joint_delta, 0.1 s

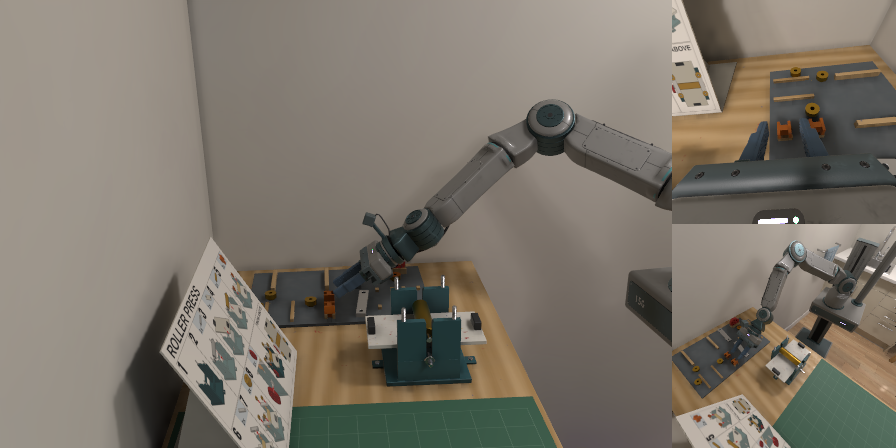R joints 53 67 50 88 35 -19 99, 773 -244 79, 82 -10 -57, -12 -99 0, 41. Torso joints 521. Base. Camera 941 1141 753, -11 -93 -35, -99 13 -4

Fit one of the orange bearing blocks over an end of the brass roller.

R489537501466480503495500
